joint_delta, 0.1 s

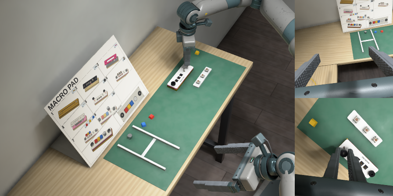R joints 87 80 -81 107 -89 96 -152, 495 -534 56, 0 0 -100, 3 100 0, 19. L joints 88 50 -45 139 -102 88 48, 534 153 320, 69 -43 -58, -57 -82 -7, 128. Torso joints 568. Base. Camera 721 806 1423, -2 -64 -76, -100 8 -4

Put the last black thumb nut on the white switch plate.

R490497497494495485473494 B500500500
